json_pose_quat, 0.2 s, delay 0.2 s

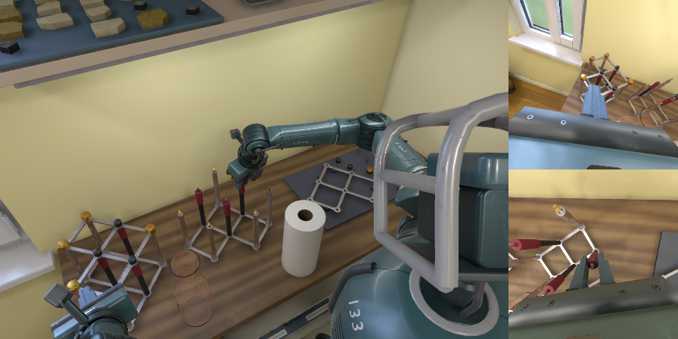R 545 -298 154, 29 -7 -95, -24 -97 0, 18. L 537 205 317, 82 -30 -49, -34 -94 1, 0. Base. Camera 123 308 906, 38 -62 -69, -85 -52 -1
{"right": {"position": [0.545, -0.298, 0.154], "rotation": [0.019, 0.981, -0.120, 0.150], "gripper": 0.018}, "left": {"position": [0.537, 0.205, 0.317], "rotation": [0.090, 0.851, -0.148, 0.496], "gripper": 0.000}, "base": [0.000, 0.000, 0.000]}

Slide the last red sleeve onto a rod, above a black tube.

{"right": {"gripper": 0.034}}
